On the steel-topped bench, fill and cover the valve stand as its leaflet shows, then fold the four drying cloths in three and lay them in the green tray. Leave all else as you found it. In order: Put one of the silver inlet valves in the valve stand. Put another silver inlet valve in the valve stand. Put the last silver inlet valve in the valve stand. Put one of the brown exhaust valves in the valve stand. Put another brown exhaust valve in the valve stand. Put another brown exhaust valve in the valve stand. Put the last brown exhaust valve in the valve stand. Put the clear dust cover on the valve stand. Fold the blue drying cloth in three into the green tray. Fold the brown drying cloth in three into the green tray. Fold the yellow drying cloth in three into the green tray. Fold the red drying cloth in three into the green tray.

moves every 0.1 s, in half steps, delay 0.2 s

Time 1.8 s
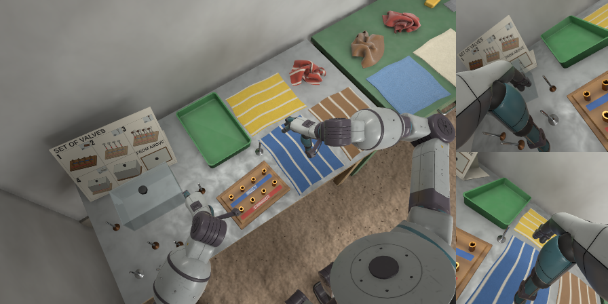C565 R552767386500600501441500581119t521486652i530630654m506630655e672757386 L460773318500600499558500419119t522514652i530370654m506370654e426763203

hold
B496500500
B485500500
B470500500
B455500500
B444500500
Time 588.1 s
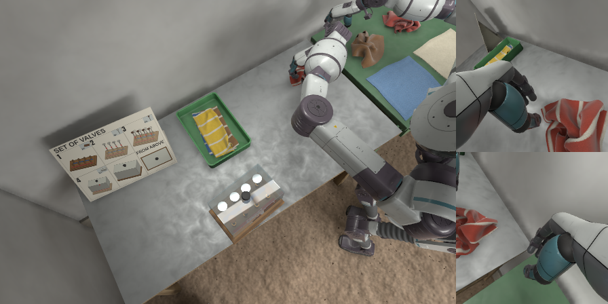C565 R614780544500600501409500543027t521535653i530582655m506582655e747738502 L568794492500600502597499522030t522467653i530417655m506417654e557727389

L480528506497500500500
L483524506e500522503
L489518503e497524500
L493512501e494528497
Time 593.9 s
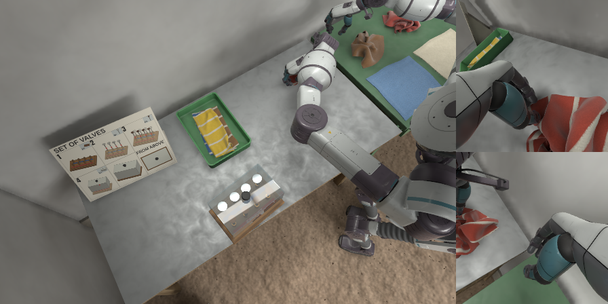C565 R614779544500600501409499543027t521535653i530582655m506582655e747738502 L563811495503600501597497523014t521459654i530425655m506425654e558743391

Li500506500m500505500
Lt500493500i500506500m500505500
Lt500493499i500506500m500505500
Lt500493499i500506500m500505500
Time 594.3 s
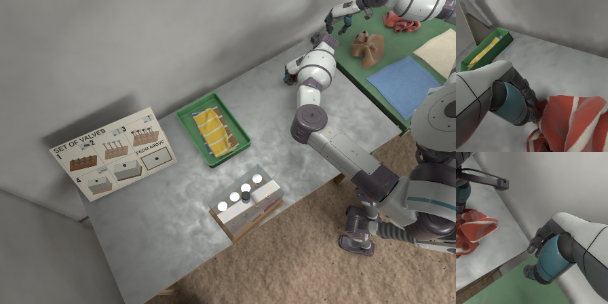C565 R614779544500600501409499543027t521535653i530582655m506582655e747738502 L563811495503600501597497523003t521454654i530431655m506431655e558743391

Lt501497499i500507499m500505500
L500504500m500506499
L500506500t501495499i500504499m500501499
Lt502484495i499510496m500503498
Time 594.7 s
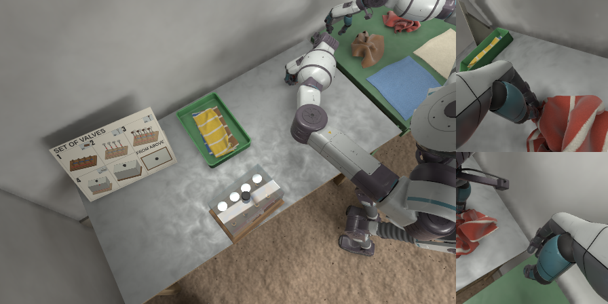C565 R614779543500600501409500542027t521535653i530582655m506582655e747738502 L563811495503600501597497523000t521454654i530436655m506436655e558743391

Lt503473490i499517493m501506496
Lt504466486i498522490m501509495
hold
L500504500
L500504500i497516492
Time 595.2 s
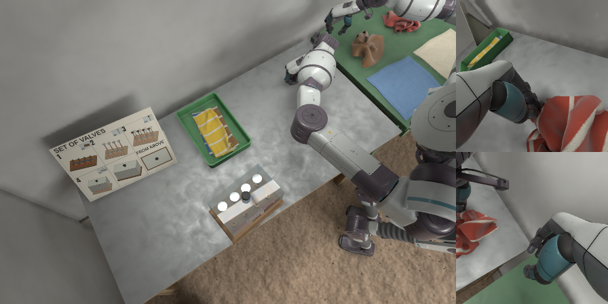C565 R614780544500600501409500543027t521535653i530582655m506582655e747738502 L563811495503600500597497523000t521447653i532441654m506436654e558743391

hold
hold
L500506500i499519491
Lt508473488
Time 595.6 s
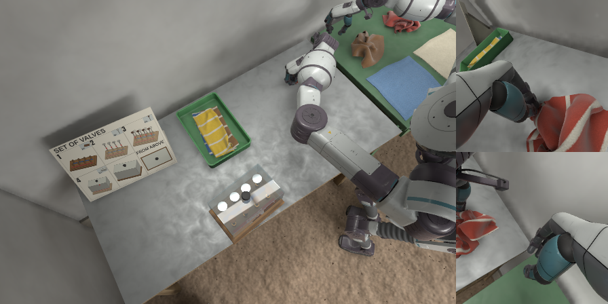C565 R614779544500600501409500543027t521535653i530582655m506582655e747738502 L563811495503600500597497523000t517446652i529439654m506438653e558743391

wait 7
L500504497
L497504492
L494504486
L491502480
L490502473
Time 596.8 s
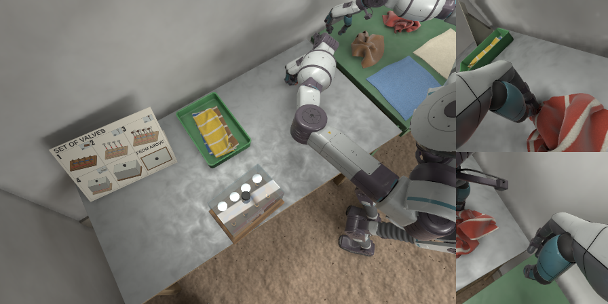C565 R614780544500600501409499543027t521535653i530582655m506582655e747738502 L563811494503600500597497523000t517447652i528439654m506437653e557743390

L487504468
L486504466
L484502465
L486504466
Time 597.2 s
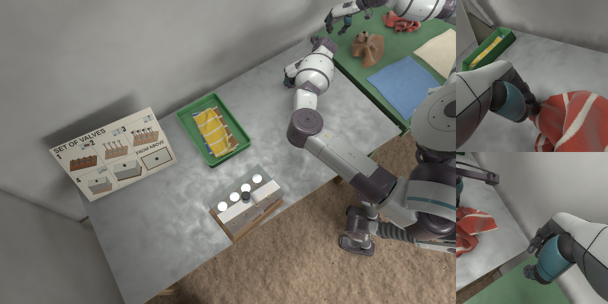C565 R614780544500600501409499542027t521535653i530582655m506582655e747738502 L561811489503600501597497523000t517447652i528439654m506437653e552743385

L486504469
L489504472
L489504475
L493504479
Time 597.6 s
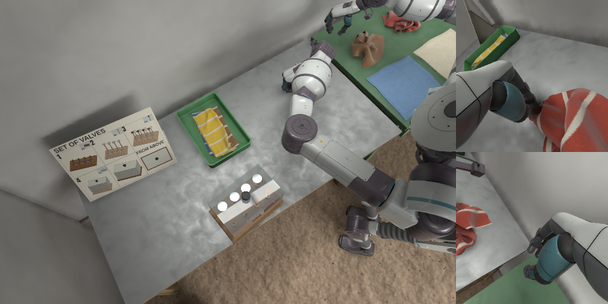C565 R614780544500600501409499542027t521535653i530582655m506582655e747738502 L558811482503600501597497523000t517447652i528439654m506437653e547744379

L491504483
L494504489
L497504494
hold
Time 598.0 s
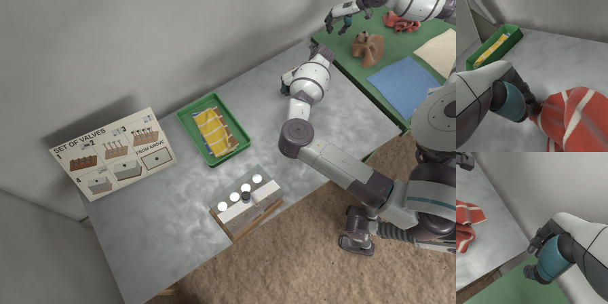C565 R614780544500600501409499542027t521535653i530582655m506582655e747738502 L556811478503600501597497523000t517447652i528439654m506437653e545744376

hold
L500496500
L500490500
L500482500
L500478500
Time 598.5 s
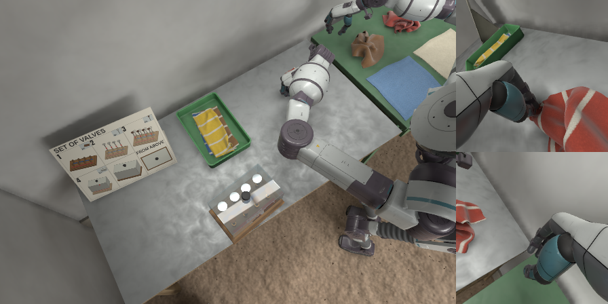C565 R614780544500600501409500543027t521535653i530582655m506582655e747738502 L556811478503600500597497523000t517446652i528439654m506437653e544744376

L500474500
L500474500
L500478500
L500486500
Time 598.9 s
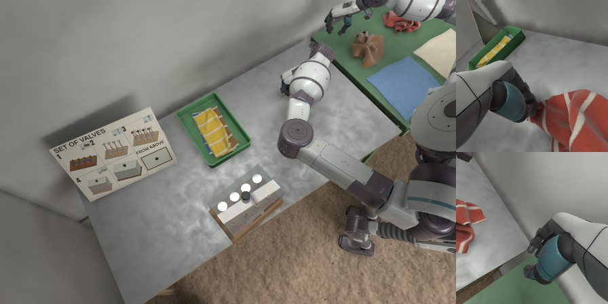C565 R614780544500600501409500542027t521535653i530582655m506582655e747738502 L556806478503600500597497523000t517447652i528439654m506437653e544742376

L500494500t505489497i501507497m500503499
Li501505497
Lt505491497i501504497m500502499
Lt504494498i500503498m500502499
